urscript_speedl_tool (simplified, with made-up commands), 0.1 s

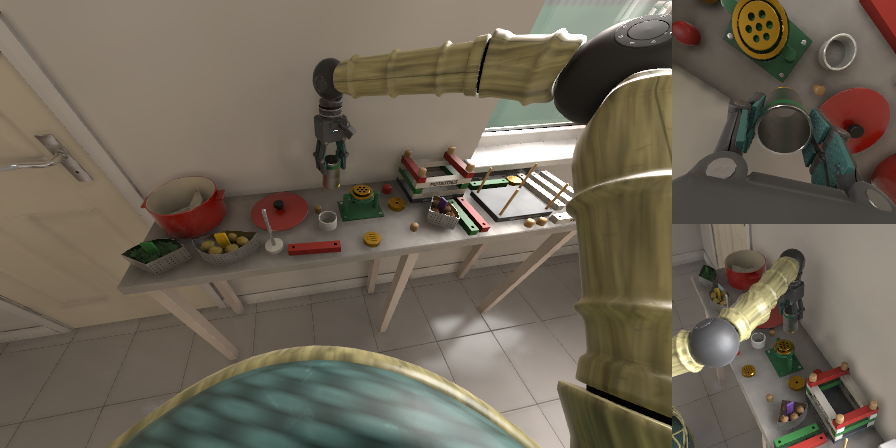R -16 372 635, -1 100 1, -87 0 -49, 57. Camera 519, 0 71 70, 100 0 0

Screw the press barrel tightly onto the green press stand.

speedl(in_tool([0.108, -0.058, -0.086, -0.01, -0.02, -0.70]), a=5)
rq_move(146)
